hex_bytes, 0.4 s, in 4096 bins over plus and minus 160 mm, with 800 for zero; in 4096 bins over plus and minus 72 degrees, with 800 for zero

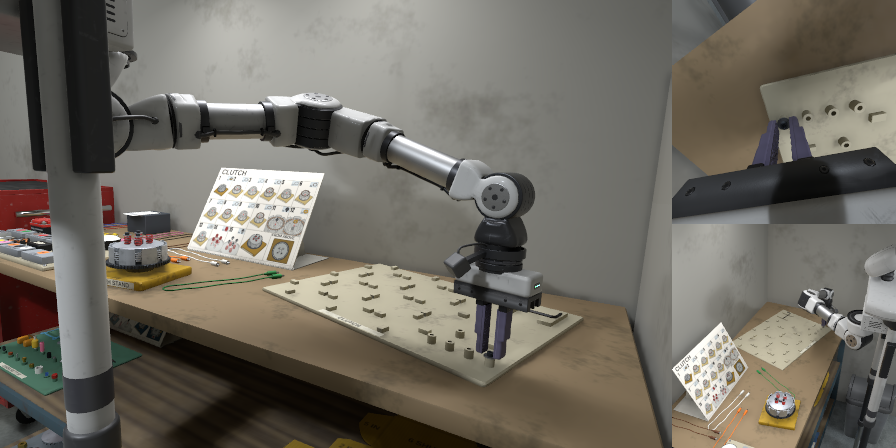R 240 261 594, 1 100 0, -69 0 73, 16. Base. Camera 299, 1 14 99, 100 -4 0

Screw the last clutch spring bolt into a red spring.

7FF8007E0800800800FFC800800800
